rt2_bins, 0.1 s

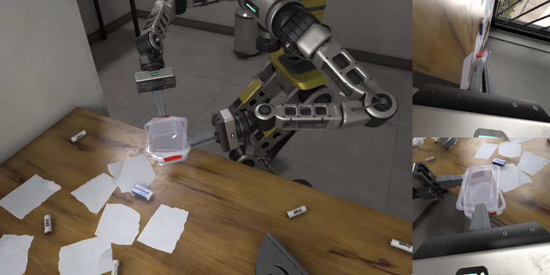R 486 260 441, 3 77 -63, 100 -4 0, 0. L 434 385 415, 99 -1 -17, 17 0 99, 7. Camera 573 1011 1007, -20 -72 -67, -95 30 -3

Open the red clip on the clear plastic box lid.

0 128 125 127 128 128 128 255 128 128 128 128 128 128 255
